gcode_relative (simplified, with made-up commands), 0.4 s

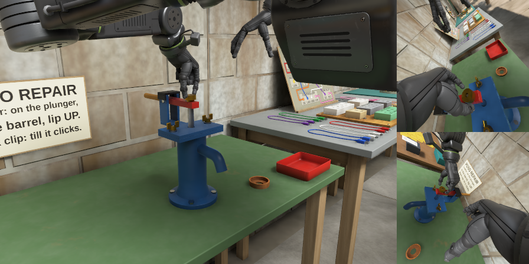R 457 -141 392, 0 1 -100, 66 75 0, 81, tips 13 -10 103, 18 89 104, 3 90 105, -11 90 102, -24 88 86. L 478 54 301, 0 0 -100, -52 86 0, 24, tips 13 -14 105, 13 -65 105, 5 -37 62, -9 -33 56, -18 -33 50. Base. Camera -193 462 414, 81 -52 -27, -55 -84 -2

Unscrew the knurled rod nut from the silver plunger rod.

T2 G91 G1 X-0.1 Y0.0 Z-3.5 A0.0 B0.1 C0.5 S14.4
T2 M100 (thumb) -0.5 -2.3 0.7
T2 M100 (index) -0.6 2.5 0.7
T2 M100 (middle) 0.0 1.0 1.0
T2 M100 (ring) 0.0 -0.5 1.0
T2 M100 (little) -0.1 0.0 1.1
